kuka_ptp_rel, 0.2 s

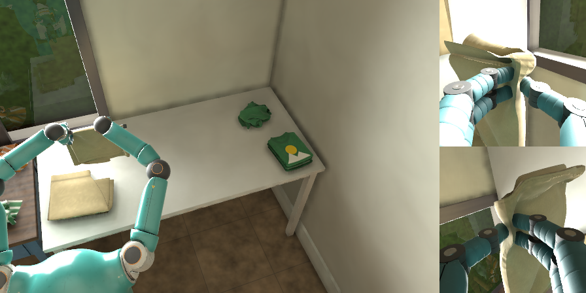R joints 131 55 -80 73 -100 75 49, 721 -149 326, 64 0 -77, -77 1 -64, 1, tips 0 -11 144, 12 6 145, -12 6 146. L joints 141 40 -95 63 -92 70 56, 721 41 321, 64 1 -77, 77 -1 64, 2, tips 0 14 144, 12 -5 145, -12 -6 145. Torso joints 400. Base. Camera -537 -366 1608, 63 -16 -76, -20 -98 4

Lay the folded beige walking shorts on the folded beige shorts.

R: PTP_REL {A1 0.18, A2 -1.11, A3 0.01, A4 -0.82, A5 -0.14, A6 0.14, A7 0.30}
R: GRIP(0.0)
L: PTP_REL {A1 -0.16, A2 1.04, A3 0.05, A4 0.47, A5 -0.03, A6 -0.12, A7 -0.59}
L: GRIP(0.0)
